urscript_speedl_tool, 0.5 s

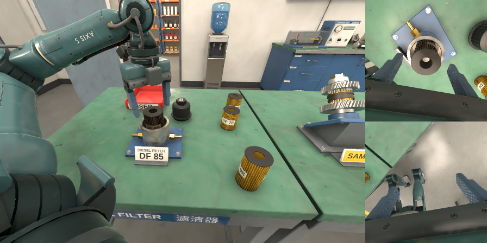R 441 88 37, 0 100 0, 83 0 -56, 110. L -86 201 348, 0 100 0, 78 0 63, 86. Base. Head 34 36. Camera 339, 0 59 81, 100 0 0

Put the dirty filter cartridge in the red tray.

speedl(in_tool([0.000, 0.000, 0.000, 0.00, 0.00, 0.00]), a=5) # right
rq_move(0) # right
speedl(in_tool([-0.001, -0.004, 0.054, -0.01, -0.01, 0.02]), a=5) # left
rq_move(55) # left
set_base([0.000, 0.000, 0.000])
set_head([0.00, 0.00])
